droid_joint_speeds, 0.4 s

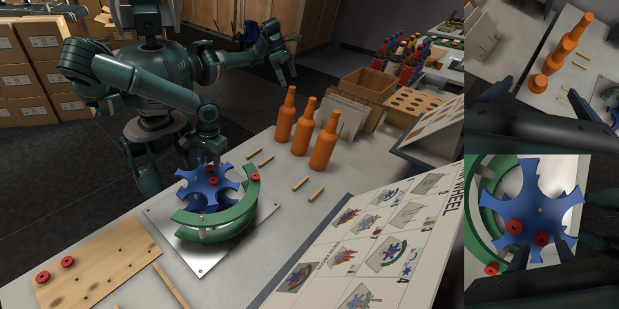R joints 128 11 -128 100 -53 60 140, 423 -33 169, 0 0 -100, -96 -29 0, 48. L joints 140 105 -97 132 -95 108 43, 313 453 303, 50 18 -85, 35 -94 0, 110. Torso joints 367. Base. Camera 919 -362 724, -57 49 -65, 63 78 3

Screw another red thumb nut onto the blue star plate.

[-0.03, 0.63, 0.10, 0.32, -0.33, 0.25, -1.53, 0.57, 0.00, 0.00, 0.00, 0.00, 0.00, 0.00, 0.00, 0.00, 0.000, 0.000, 0.000, 0.000]
